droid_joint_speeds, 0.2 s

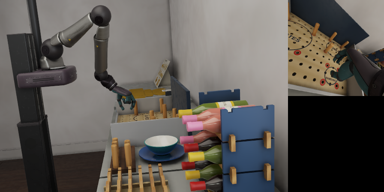R joints 25 66 30 131 20 -58 -32, 429 33 166, 6 -1 -100, 99 -13 6, 33, tips 15 23 124, 24 71 126, 6 71 125, -10 40 66, -21 39 60. Torso joints 872. Base. Camera 497 -1664 556, 2 98 -19, 100 -4 -8

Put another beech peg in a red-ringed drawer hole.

[0.57, -0.08, -0.24, 0.07, -0.44, 0.12, 0.10, 0.65, 0.000, 0.000, 0.000, 0.000, 0.000, 0.000, 0.000, 0.000, 0.000, 0.000, 0.000, 0.000, 0.000, 0.000, 0.000, -0.001, 0.000, 0.000, 0.00]
